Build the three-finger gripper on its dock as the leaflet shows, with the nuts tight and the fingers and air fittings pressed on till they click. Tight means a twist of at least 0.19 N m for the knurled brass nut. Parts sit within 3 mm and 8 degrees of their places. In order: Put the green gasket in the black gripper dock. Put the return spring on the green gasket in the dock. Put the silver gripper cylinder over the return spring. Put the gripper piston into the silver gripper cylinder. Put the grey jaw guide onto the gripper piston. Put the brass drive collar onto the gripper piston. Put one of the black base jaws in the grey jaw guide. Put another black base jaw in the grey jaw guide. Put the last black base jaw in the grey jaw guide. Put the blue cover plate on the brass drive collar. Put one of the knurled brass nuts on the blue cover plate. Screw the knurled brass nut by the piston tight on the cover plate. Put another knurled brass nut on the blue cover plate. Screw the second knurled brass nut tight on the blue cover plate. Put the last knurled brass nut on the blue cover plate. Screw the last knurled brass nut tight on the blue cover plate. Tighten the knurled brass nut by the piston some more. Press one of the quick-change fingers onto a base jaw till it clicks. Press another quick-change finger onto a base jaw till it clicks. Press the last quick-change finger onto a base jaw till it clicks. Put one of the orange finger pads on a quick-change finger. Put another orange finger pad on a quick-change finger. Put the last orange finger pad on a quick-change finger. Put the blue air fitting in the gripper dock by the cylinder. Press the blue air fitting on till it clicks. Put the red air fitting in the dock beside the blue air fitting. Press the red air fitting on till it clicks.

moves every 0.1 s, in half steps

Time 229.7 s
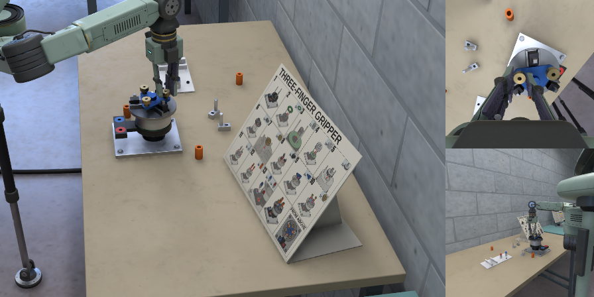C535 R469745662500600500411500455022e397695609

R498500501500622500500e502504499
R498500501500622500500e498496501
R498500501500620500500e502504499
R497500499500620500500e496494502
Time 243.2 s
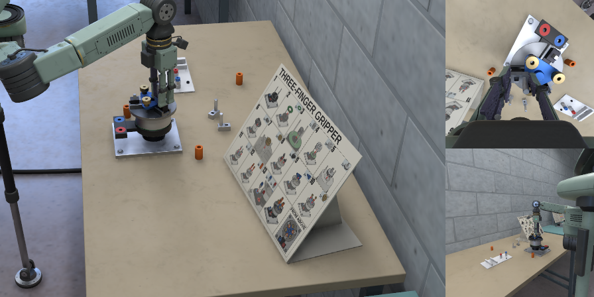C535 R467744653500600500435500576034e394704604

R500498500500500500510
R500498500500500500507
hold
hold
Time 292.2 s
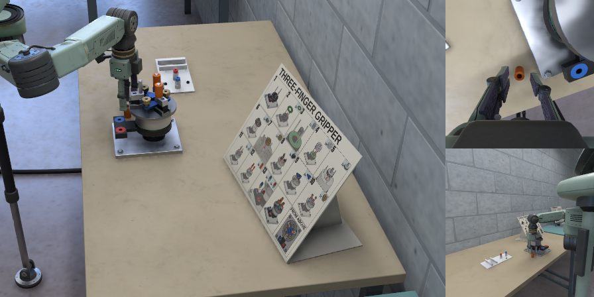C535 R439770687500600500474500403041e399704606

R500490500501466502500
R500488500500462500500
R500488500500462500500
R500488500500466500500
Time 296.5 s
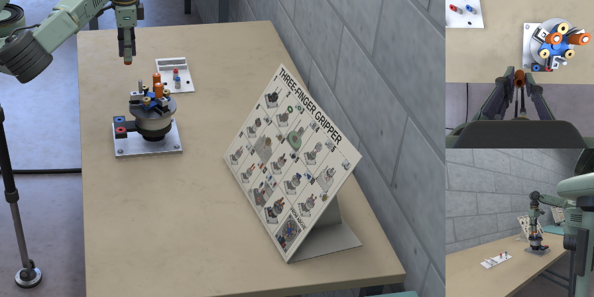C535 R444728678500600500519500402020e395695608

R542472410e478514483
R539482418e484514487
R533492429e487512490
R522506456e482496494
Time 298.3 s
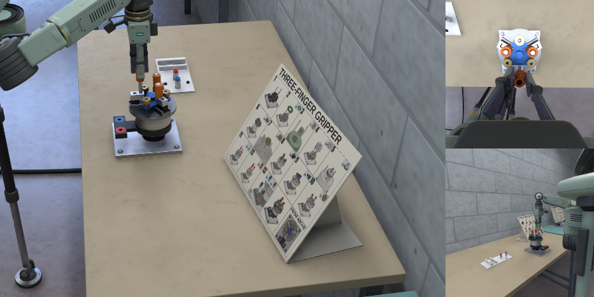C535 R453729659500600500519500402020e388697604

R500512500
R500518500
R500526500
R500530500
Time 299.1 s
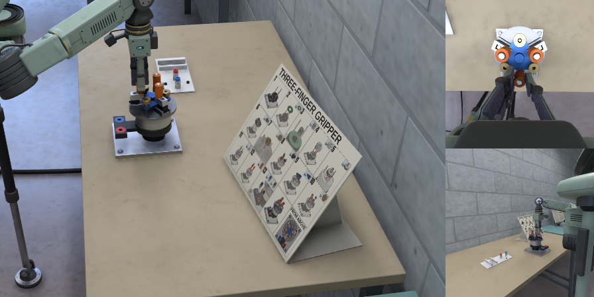C535 R453738659500600500519500402020e388702602

hold
hold
R500502500500500500507
hold
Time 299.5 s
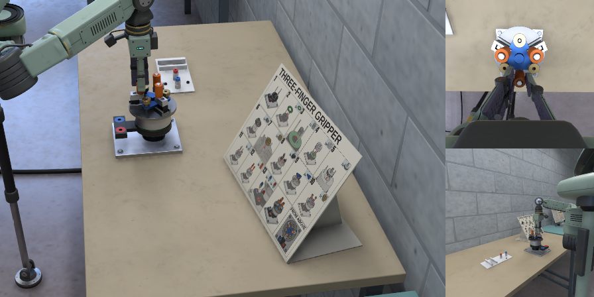C535 R453739659500600500519500402023e388702602

hold
hold
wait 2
R501488502
R501474502
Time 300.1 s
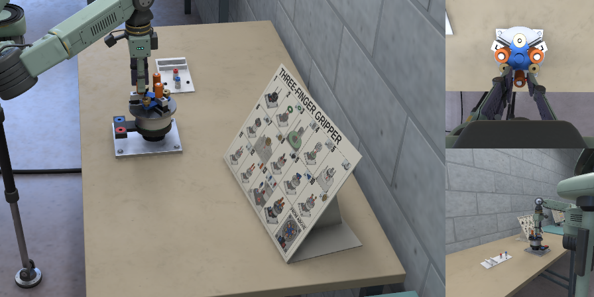C535 R453738659500600500519500402027e388702602

R500462500
R499454498e498474510
R501444502e502468514
R504442509500498500500e508466518
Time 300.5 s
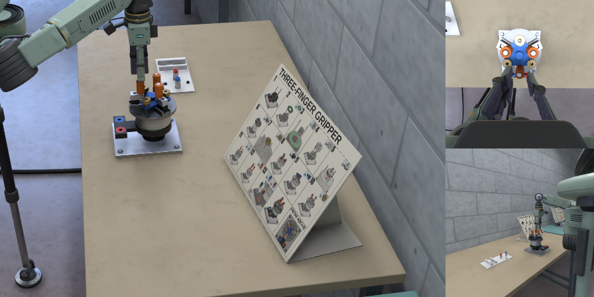C535 R453729659500600500519500402027e388697604

R514462538
R529486568500498500500
R537514591
R541530596500496500500
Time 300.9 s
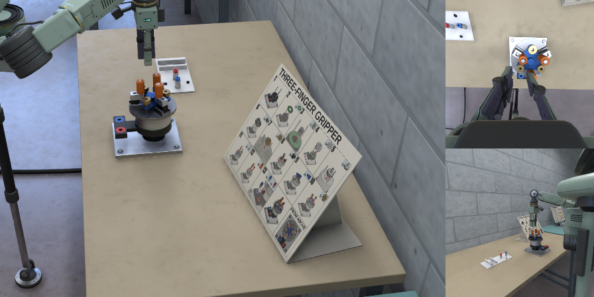C535 R458725671500600500521500402027e397692611

R537540593
R538542595e569496549
R539542596502498499500e567496554
R541542596502496499500
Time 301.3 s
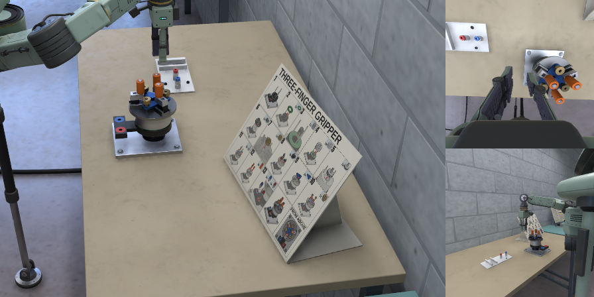C535 R466733690499600500522500403027e412691621

R540542594
R539542592501498497500
R537546593501496497500
R536552589
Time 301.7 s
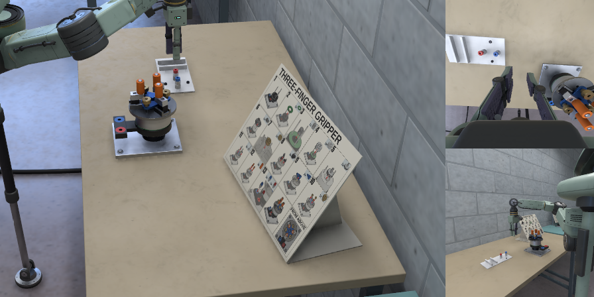C535 R474741709499600500525500403027e426693634

R529560568
R519562544501498497500
R509556520
R503542507
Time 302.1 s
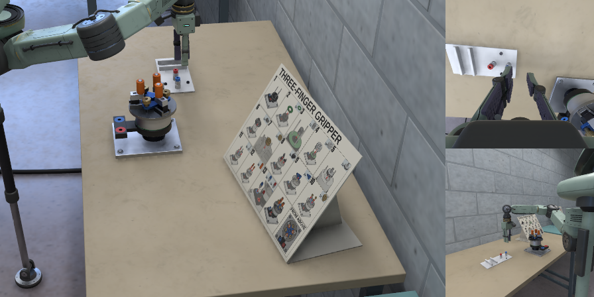C535 R478753720500600500526500404027e433698642

R501526502
R500514500
hold
hold
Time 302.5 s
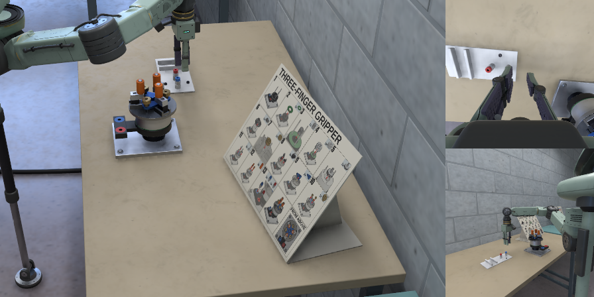C535 R478757720501600500526500404027e433700641

hold
B498497500
B490490499
R499500498 B480480498
B473474498
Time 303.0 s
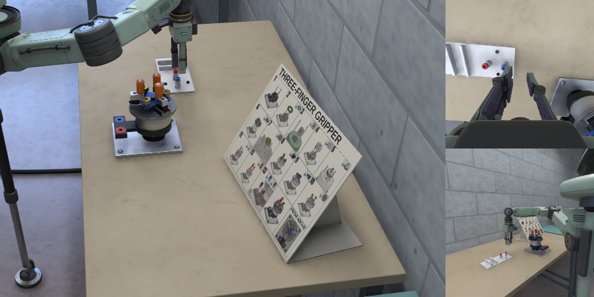C535 R475757716500600500526500403027e429700638

R497498497500500500500 B473473498
R500500500 B480480499
B490490499
hold
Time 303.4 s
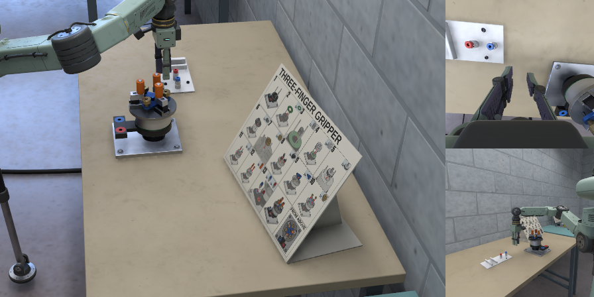C535 R465757707500600500526500403027e420700629

hold
hold
hold
hold
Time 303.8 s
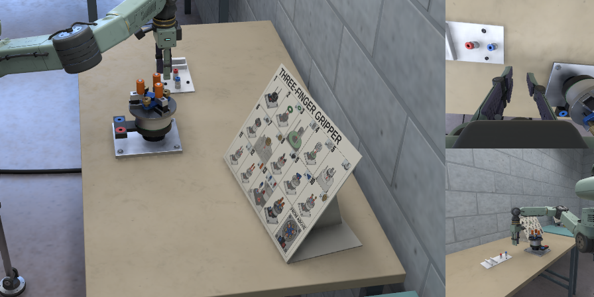C535 R466757708500600500526500403027e420700630

hold
R507504517500502500509
R514506538500504500500
R523512560500506500500
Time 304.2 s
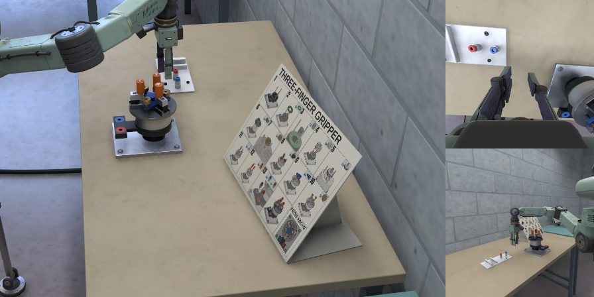C535 R467758711500600500524500403035e422701633

R529516573500508500500
R530520574500508500500
R526522565500506500500
R516526543502504499500
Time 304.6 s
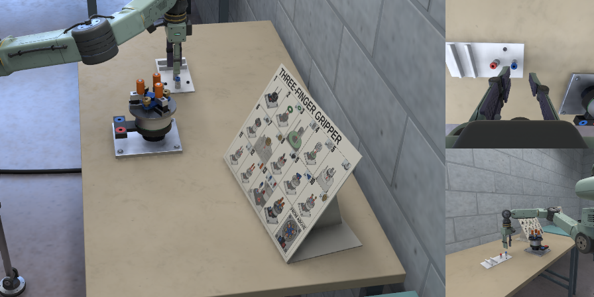C535 R472761725499600499520500402036e429703647

R509526522501504497500
R503520507
R501512502
R500506500
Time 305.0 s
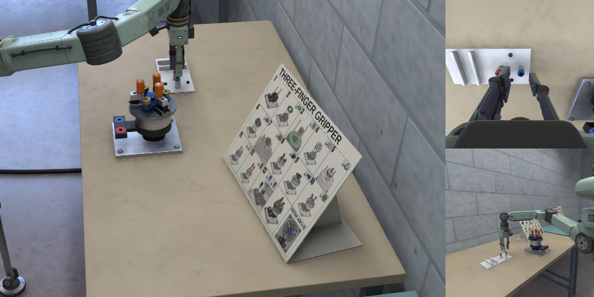C535 R474766728500600500518500402036e430705649

hold
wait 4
R500498500
hold
hold
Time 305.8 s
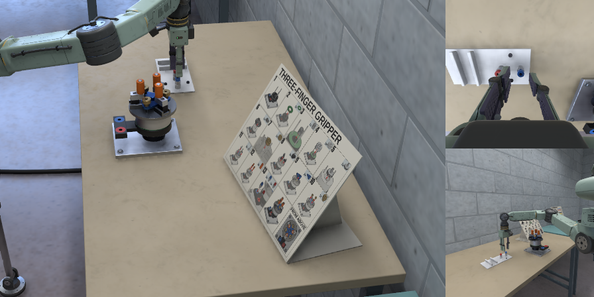C535 R474766728500600500518500402036e430705649

hold
R499520498500498500500
R498540496500496500500
R498542496501496502500
R499528498
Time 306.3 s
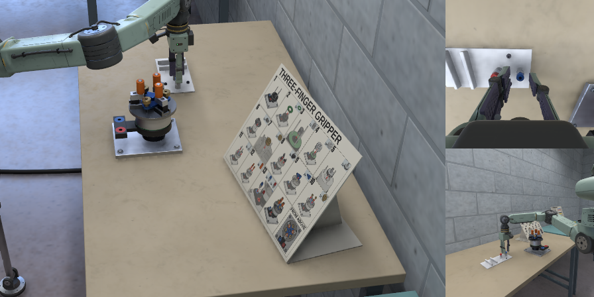C535 R473772728500600500520500402036e431708648

R500514500
R500508500
R500504500
hold
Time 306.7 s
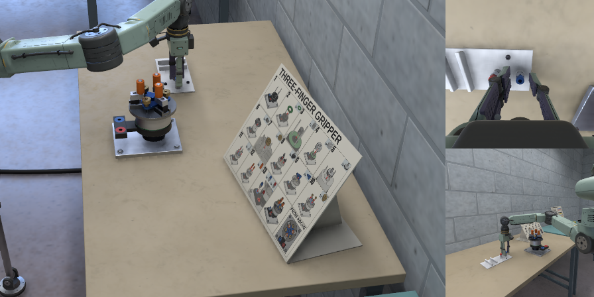C535 R473774728500600500520500402036e431709648

R500500500500500500472
hold
hold
hold
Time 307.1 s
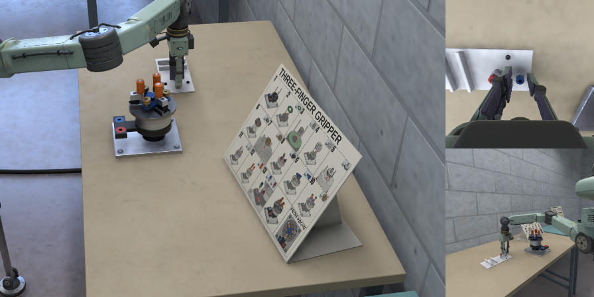C535 R473774728500600500520500402025e431709648

hold
hold
hold
hold
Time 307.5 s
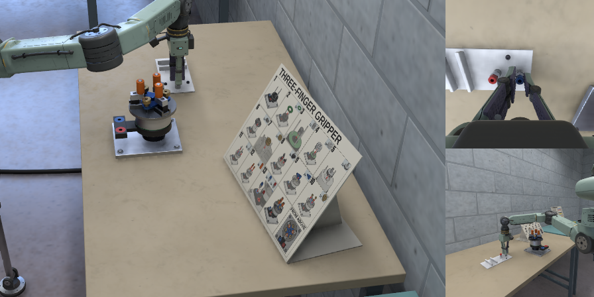C535 R473774728500600500520500402015e431709648

hold
hold
R500492500
R500484500
R500474500
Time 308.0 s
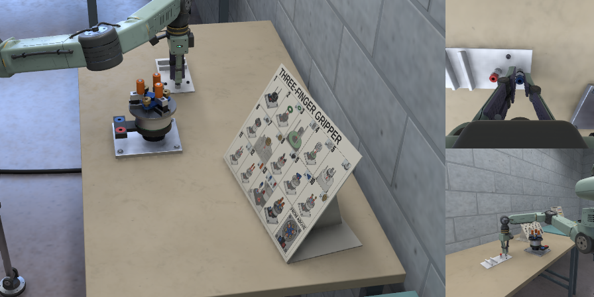C535 R473772728500600500520500402014e431709648

R500468500
R500454500
R497442497
R475440482
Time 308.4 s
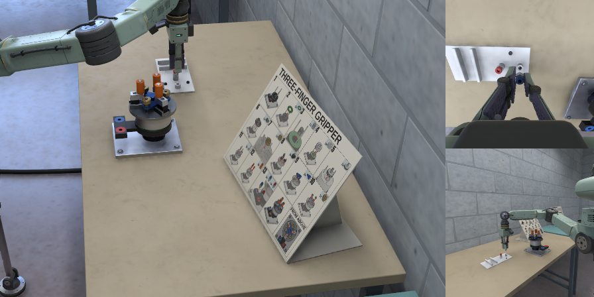C535 R473762727500600500520500402014e430705648

R452450464
R430464449
R418478439e463488422
R412486431e462508416
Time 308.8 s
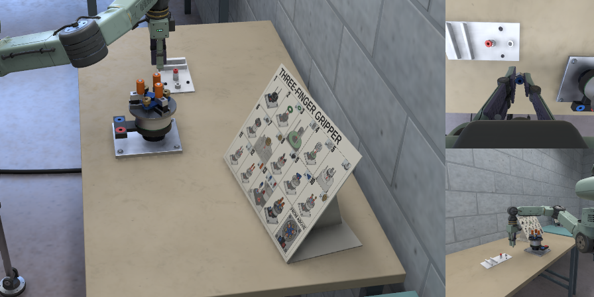C535 R458755717501600500520500402014e423699636

R412488427e457512414
R421488416
R434488413
R448488403
